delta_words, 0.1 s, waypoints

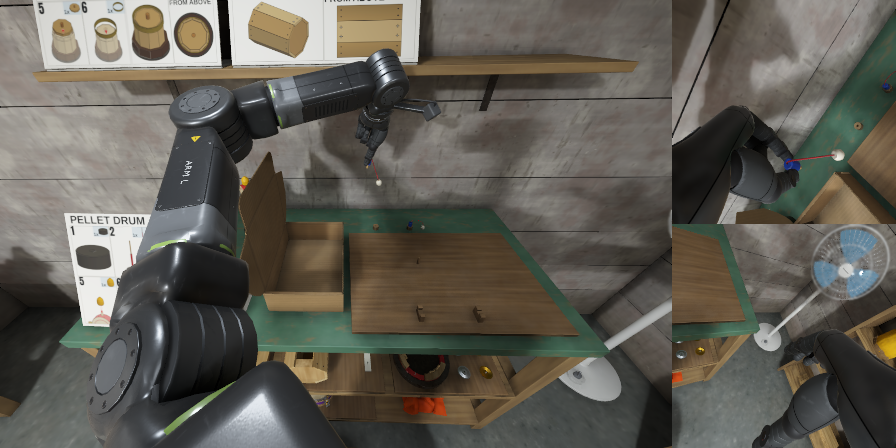R 441 325 47, 0 100 0, 74 0 67, 96, tips 15 -12 123, 21 106 124, 4 106 125, -13 107 122, -28 104 102. L 81 264 600, -25 97 6, -28 -2 -96, 2, tips 15 -34 124, 17 -57 126, 6 -45 63, -10 -43 56, -22 -41 51. Base. Head 48 38. Camera 603, -1 63 78, 100 2 0

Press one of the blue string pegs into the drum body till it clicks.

R right 0 tipaway 0 L left 45 up 61 near 27 tipaway 1 cw 10 tipright 3 close 2t502488497i502513496r500500500l500500500 B500500500 E495501
